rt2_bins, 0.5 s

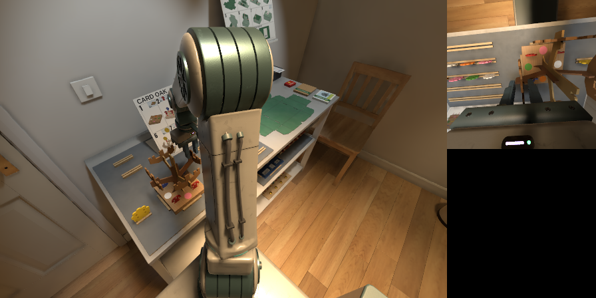R 424 -173 175, 0 0 -100, 0 100 0, 26. Base. Camera -18 93 684, 51 -50 -70, -70 -72 0

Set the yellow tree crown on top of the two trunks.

0 128 144 190 124 135 162 185 128 128 128
